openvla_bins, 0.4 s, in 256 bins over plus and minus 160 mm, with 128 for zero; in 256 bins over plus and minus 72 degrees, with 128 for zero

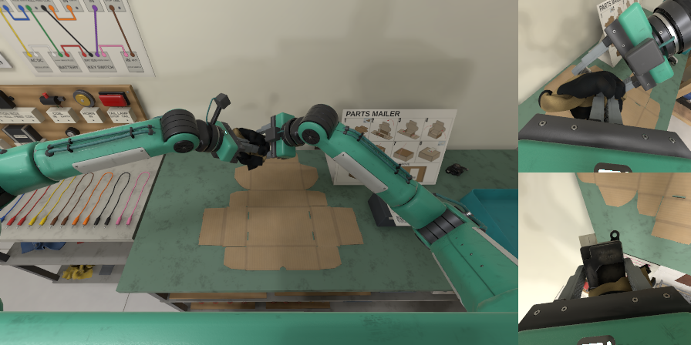R 4 -84 651, -60 10 79, 1 99 -12, 63. L -16 -70 610, 71 8 70, 47 68 -56, 3. Base. Head 0 50. Camera 738, 0 -64 -77

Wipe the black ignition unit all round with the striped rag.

128 128 128 128 128 128 125 91 124 93 128 128 128 6 128 128 128 128 128
